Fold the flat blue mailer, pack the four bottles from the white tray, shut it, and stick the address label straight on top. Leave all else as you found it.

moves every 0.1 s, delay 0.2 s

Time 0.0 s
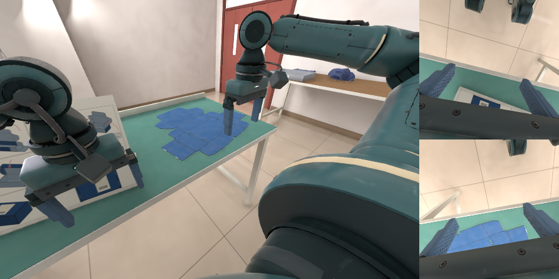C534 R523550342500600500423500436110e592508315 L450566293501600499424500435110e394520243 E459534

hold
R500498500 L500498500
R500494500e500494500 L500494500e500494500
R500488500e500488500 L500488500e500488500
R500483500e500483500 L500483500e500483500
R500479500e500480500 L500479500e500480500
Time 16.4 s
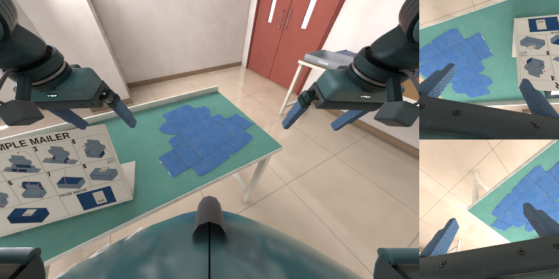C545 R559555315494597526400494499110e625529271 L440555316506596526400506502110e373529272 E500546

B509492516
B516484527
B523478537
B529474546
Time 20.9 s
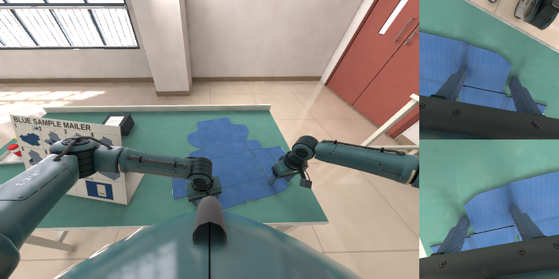C545 R573640325496600499403496476071e621557274 L496641305504600501403504476071e421570305 E500546

R493499483499498502500 L502498481500497498500
R493499479499497502500 L502498474500497498500
R492499478499496502500 L502499471501497498500
R493499478500496502500e505495492 L503499472501497498500e502507497
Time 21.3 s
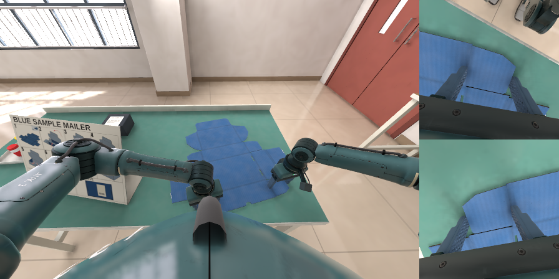C545 R572640320496600499404496474072e623556271 L496640298505600501404505474072e420572303 E500546

R493499482500497502500 L503499478500497499500
R494497487499498502500 L503497486
R493491493 L504490495
R492483496 L505483500
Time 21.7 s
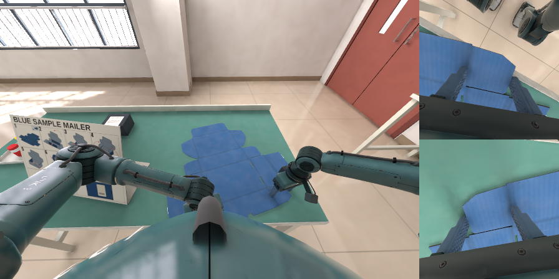C545 R571640312496600499405496470072e625555268 L496640287504600501405505469072e421574302 E500546

R490480496 L508480503
R491484496 L508483504
R499494499499500503500 L499493501501500497500
R508505503498500505500 L490505498502500495500
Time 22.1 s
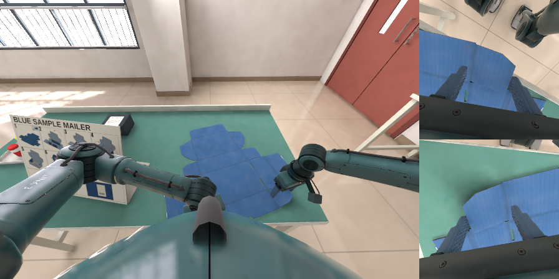C545 R569633311496600499405496469072e626552267 L497634287504600501405504469073e423572304 E500546

R510515504498500504500 L488516497501500496500
R505520502499500503500 L494520499501500497500e490506492
R497514498 L503514502
R492502497500500501500 L508502503
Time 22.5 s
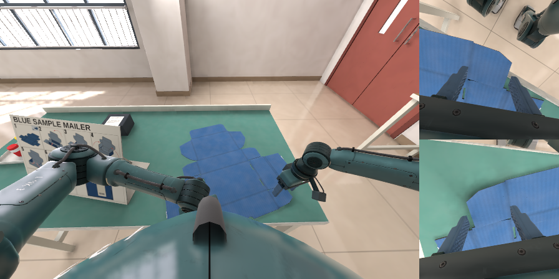C545 R572637312491600497405491469070e626553266 L494637286509600503405509469070e416574301 E500546

R490489496499500503500 L510489503501500497500
R488479496498500506500 L511479504502500494500
R483474494496500511500 L516472506504500489500
R477474492495499515500 L522472508505500484500
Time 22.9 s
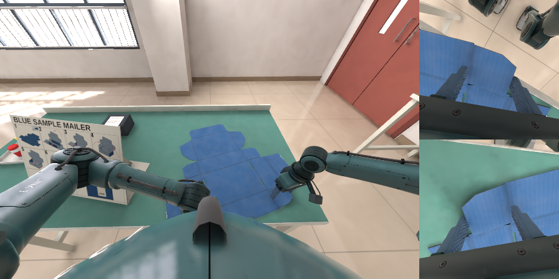C545 R570636311488599496406488470073e626553265 L496637286512599504406512469073e417574301 E500546

R471477490494499517500 L528476510506500482500e494497499
R472482491494500517500 L528482510506500483500e497500499
R472489490494500517500 L528488510506501484500
R472497490495500516500 L528497509505501484500
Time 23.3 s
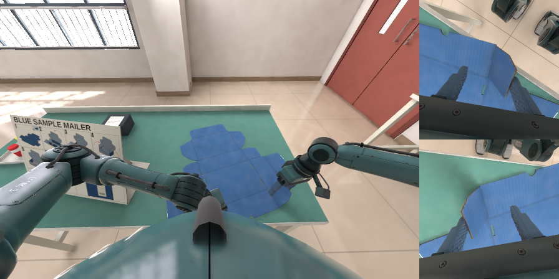C545 R560626308469594490410467471070e628551263 L505626290532594510410533470070e415572301 E500546

R476507492495500515500 L524507508505500485500
R481514494495500514500 L519514507505500486500
R488519496496500512500e496510504 L512519504504500488500
R494521497497500510500 L505521502503500491500
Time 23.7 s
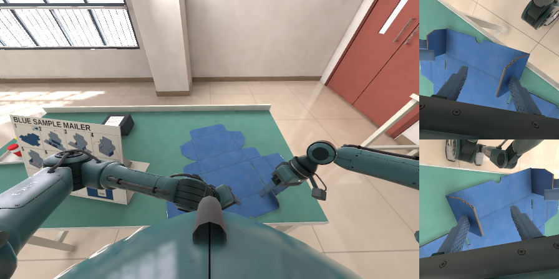C545 R549626304448584483420445474070e627555264 L517626293552584517420555474070e414579297 E500546

R498518499 L501518501501500495500
R500513500 L499514500500500498500
R500510500 L499510500
R502507500 L498506500
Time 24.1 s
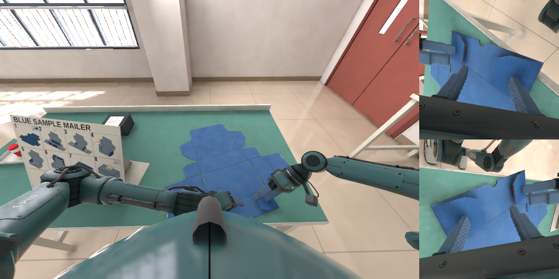C545 R547633304439577480427436476068e626558265 L519633294561577520427564476069e411584292 E500546

R513493504 L487493496499500502500e490492501
R527479509500500497500 L473479491498500504500e479482502
R538476513502500493500 L463475487498500506500e473476500
R543482516504500490500 L455482486497500510500e471474497
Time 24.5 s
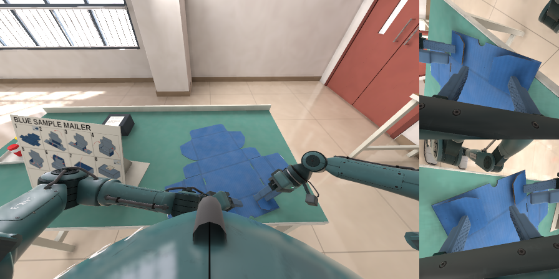C545 R549632304439577480427436476070e626557264 L517632293561577520427564476070e409582292 E500546

R545493522505500487500 L450493491496500513500e472473495
R542500529505500486500 L449500498495500515500e473471495
R533507537505500485500 L451507508494500516500
R526513542505500484500 L453512516494500517500
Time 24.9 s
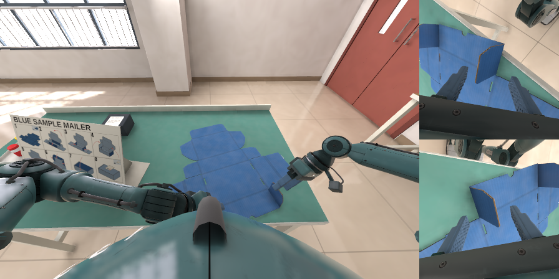C545 R567624311450585484419448474070e629550260 L498624289550585517419553474070e397572291 E500546

R522516544505500483500 L454515521494500517500
R522517545506500483500 L455516522494500517500
R522518544506500483500 L455517521494500517500
R520520541506500484500e480506529 L458519520495500516500e498490502
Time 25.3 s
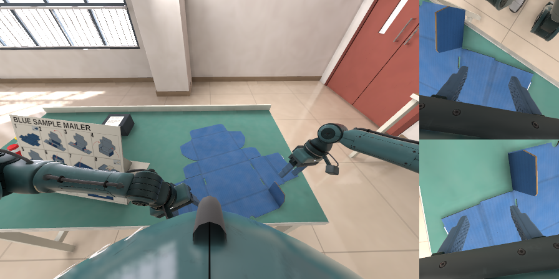C545 R580629328472595490409470471070e625552269 L478629294529595509409530471070e389562289 E500546

R512523528504500489500 L472522514497500511500e501497503
R505524514503500495500 L487524507499500505500e505506502
R502517504 L496516501
L499505500500500501500
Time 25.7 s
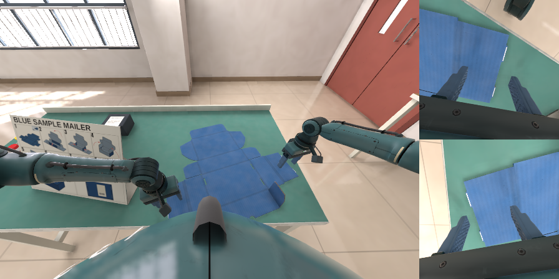C545 R588637344492600497405492469070e617556281 L462637303508600502405508469070e388558289 E500546

R500506500
hold
R499505500 L502504500
R493504499499499501500 L512502502500499499500
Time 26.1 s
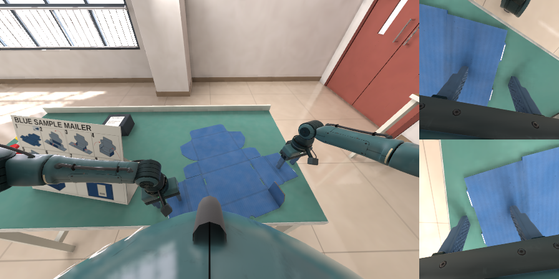C545 R589640346495600499405494469069e616557282 L461641304505600502405506470069e389560290 E500546

R487503499499498501500 L523501504500498499500
R484502498 L523501504
R487501497 L514500503
R491498498 L507496502
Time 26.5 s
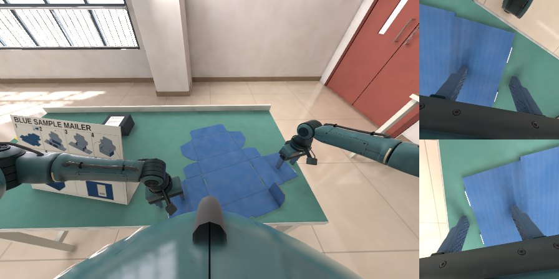C545 R587640345496600498405496469071e615557283 L466641304504600501405504468072e394562294 E500546

R494493499 L504492501
R494487498 L504486502
R493484497 L506483502
R491483497 L508481503
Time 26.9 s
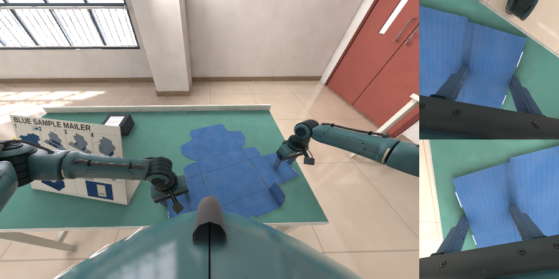C545 R585638345496600498405495468072e616556282 L467639304504600501405504468072e394561294 E500546

R489482497 L510480503e502490506
R487483496 L512481504e504491507
R486485496 L512484504e506493507
R487488496 L512487504
